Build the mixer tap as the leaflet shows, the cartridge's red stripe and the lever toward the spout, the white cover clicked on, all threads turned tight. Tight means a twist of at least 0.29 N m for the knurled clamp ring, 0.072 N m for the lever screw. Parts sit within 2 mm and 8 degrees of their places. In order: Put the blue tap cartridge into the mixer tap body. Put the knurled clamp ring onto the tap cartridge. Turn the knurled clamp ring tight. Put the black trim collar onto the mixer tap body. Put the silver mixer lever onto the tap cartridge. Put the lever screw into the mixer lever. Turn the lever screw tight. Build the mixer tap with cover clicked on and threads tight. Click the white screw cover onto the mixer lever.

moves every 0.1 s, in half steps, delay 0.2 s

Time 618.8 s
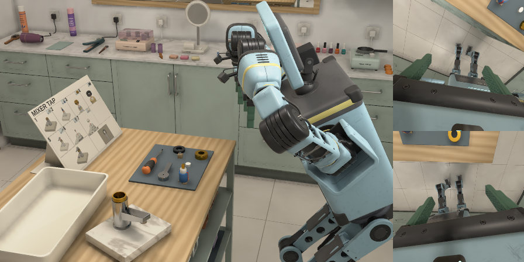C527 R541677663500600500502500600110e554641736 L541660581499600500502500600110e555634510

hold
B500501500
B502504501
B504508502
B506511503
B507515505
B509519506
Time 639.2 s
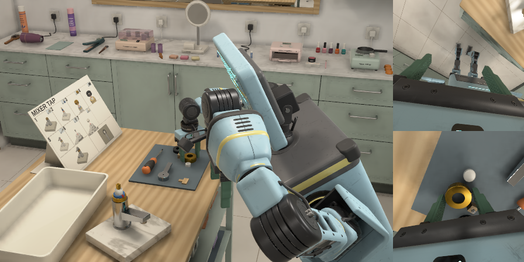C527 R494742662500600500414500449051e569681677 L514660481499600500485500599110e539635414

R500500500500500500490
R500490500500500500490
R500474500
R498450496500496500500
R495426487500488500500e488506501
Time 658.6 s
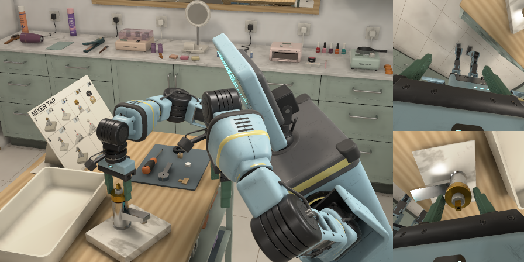C527 R441710551500600501408500539061e483662615 L514660481499600500485500599110e539635414

R500500500500392500500
R500498500500392500500
R500502500500394500500e498510500
R500500500500394500500
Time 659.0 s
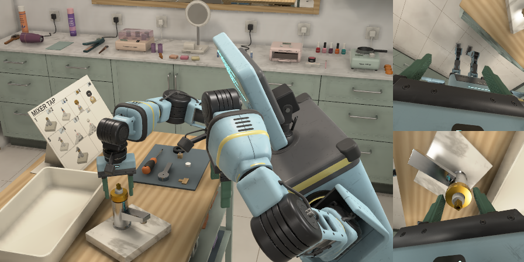C527 R441711551500600501408500461061e482665615 L514660481499600500485500599110e539635414

R500500500502392500500
R500500500500392500500e500504500
R500500500500394500500
R500500502500394500500
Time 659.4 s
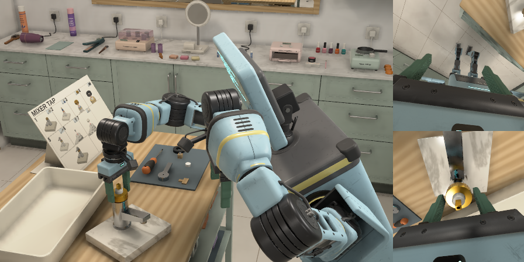C527 R441711551500600501464501407061e482666615 L514660481499600500485500599110e539635414

R500500500500392500500e500504500
R500500500500392500500
R500498500500396500500
R500500500500430500500
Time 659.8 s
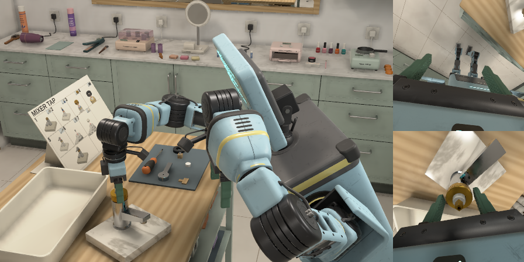C527 R441711551500600501543501410061e481667615 L514660481499600500485500599110e539635414

R500502500500472500500
hold
hold
R500500500500500500460
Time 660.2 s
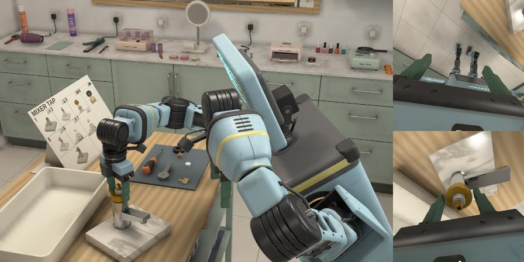C527 R441711551500600501569501428061e481669615 L514660481499600500485500599110e539635414

R500500500500500500460
R500500500500500500460e500494500
R498500500500502500490e502492502
R498500500500504500490
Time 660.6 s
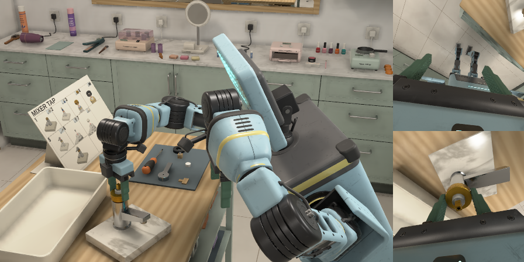C527 R441711551500600501569500428051e481668615 L514660481499600500485500599110e539635414

R498500500500536500490
R498500500500578500500
R498500502500602500500e500494502
R498500502500608500500
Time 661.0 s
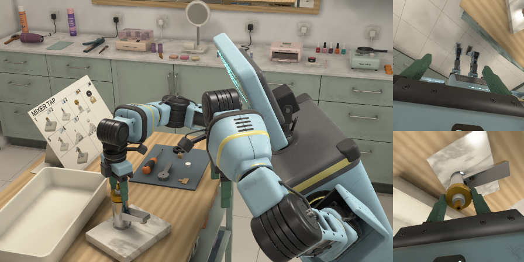C527 R441711551500600501546501411051e481668615 L514660481499600500485500599110e539635414

R498500502500610500500
R498500502500610500500e502490502 Le500502500
R498500502500608500500
R498500502500608500500
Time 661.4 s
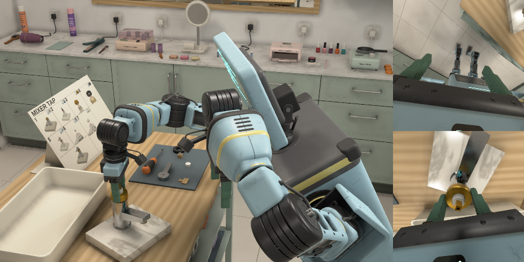C527 R441711551500600501468501405051e482666615 L514660481499600500485500599110e540634414

R498500504500610500500e502490500
R498500504500610500500
R498500504500608500500
R500500504500608500500e502492502
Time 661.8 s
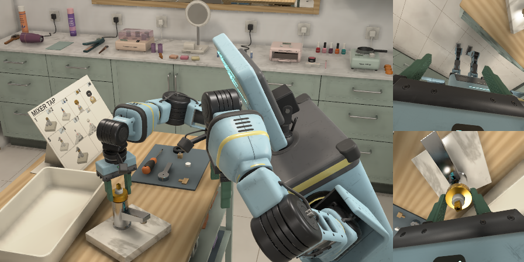C527 R441711551500600500410501457051e482665615 L514660481499600500485500599110e539635414

R500500504500610500500
R500500504502610500500e504486500
R500500504502610500500
R500500504500608500500
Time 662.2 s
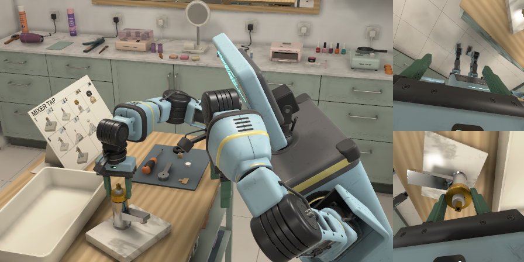C527 R441711551500600500407500536051e482663615 L513660481499600500485500599110e539635414

R502500504500608500500e502488500
R502500504500610500500
R502500502500610500500
R502500502500608500500e502488498
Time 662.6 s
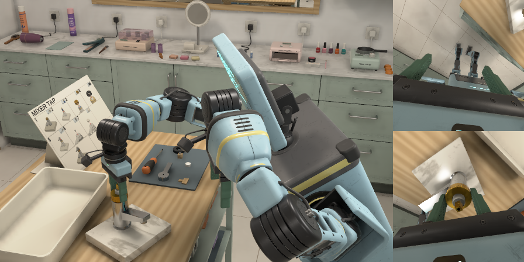C527 R441711551500600500461500592051e483661615 L513660481499600500485500599110e540635414

R502500502500608500500
R502500502500608500500
R502500502500608500500e502486496
R502500500500608500500
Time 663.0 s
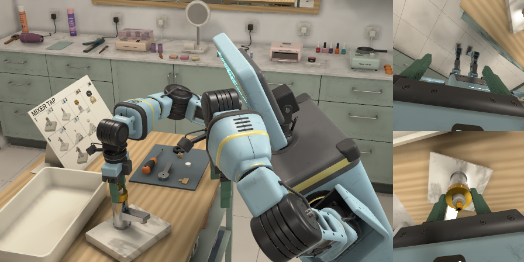C527 R441711551500600501540499592051e483659615 L514660481499600500485500599110e540635414

R502500500500608500500
R502500500500608500500e504484496
R502500500500608500500
R500500500500604500500
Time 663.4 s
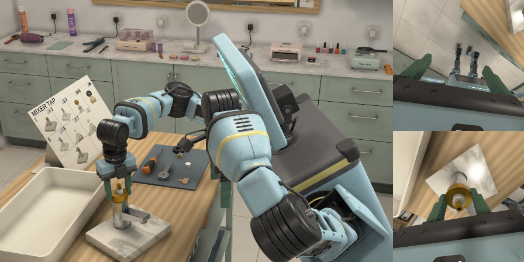C527 R441711551500600501594500534051e484656614 L514660481499600500485500599110e539635414

R500500500500572500500
R500498500500530500500
hold
hold
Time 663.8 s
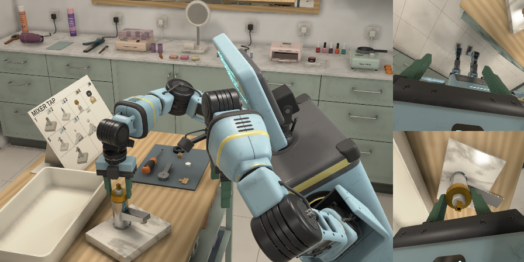C527 R441711551500600501599500483051e485654614 L514660481499600500485500599110e540635414

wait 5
R500496500500500500511
hold
R500498500
hold
